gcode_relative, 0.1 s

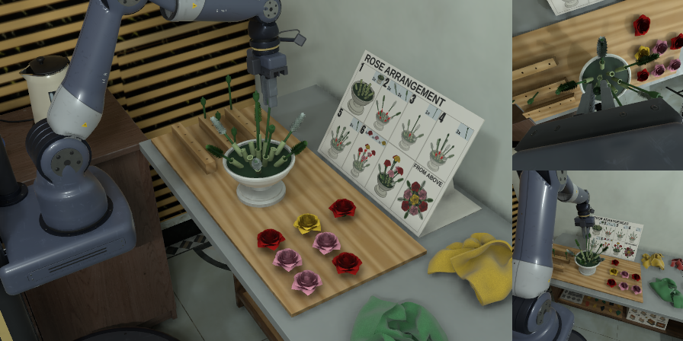R 561 -13 1060, -5 -16 -99, 2 -99 16, 13. Base. Camera -77 -1223 1841, 35 73 -58, 88 -47 -6

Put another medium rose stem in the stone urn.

G91 G1 X0.2 Y0.2 Z0.4 A0.1 B0.1 C0.0 S28.7
